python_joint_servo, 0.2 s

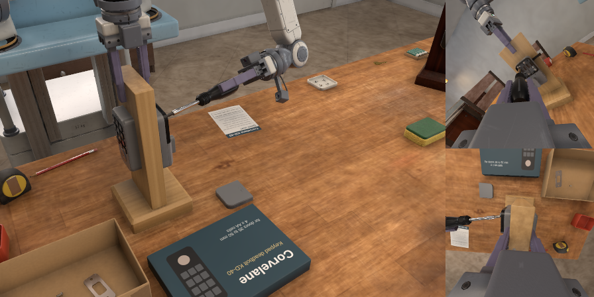R joints -24 30 88 0 62 25, 711 8 285, 1 0 -100, 0 -100 0, 35. L joints 35 62 98 69 97 163, 694 200 227, 22 -98 -2, -79 -16 -59, 29. Torso joints 726. Camera 1365 -193 649, -69 41 -60, 52 86 -1
right.servo_j([-0.424, 0.527, 1.530, -0.005, 1.075, 0.428])
right.gripper.move(0.035)
left.servo_j([0.610, 1.073, 1.713, 1.196, 1.688, 2.840])
left.gripper.move(0.029)
torso.move(0.726)

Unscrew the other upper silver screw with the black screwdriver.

right.servo_j([-0.428, 0.535, 1.541, -0.002, 1.065, 0.426])
right.gripper.move(0.025)
left.servo_j([0.621, 1.078, 1.706, 1.186, 1.693, 2.840])
left.gripper.move(0.019)
